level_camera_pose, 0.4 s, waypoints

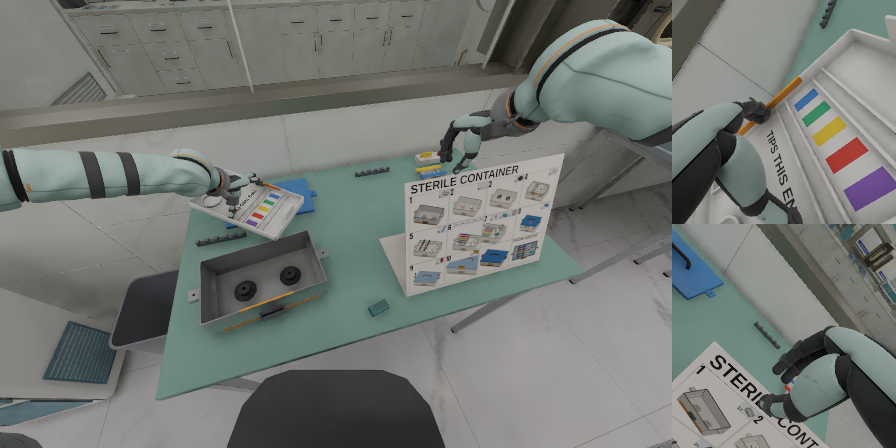R 222 262 359, 0 100 0, -26 0 97, 23, tips 13 21 105, 18 57 106, 4 57 106. L -244 452 434, -1 100 0, -29 0 -96, 81, tips 0 21 94, 18 -110 89, 4 -111 91. Base. Head 0 44. Camera 582, 0 78 62, 100 0 0
R555566340500600500474500597023t500500500i500500500m500500500 L439613358499600500471500404081t500500500i500500500m500500500 B500500500 E500500

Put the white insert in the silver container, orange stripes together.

R556566340500600500474500597023 L444613356499600500444500417081t512529467i504486485m497480484
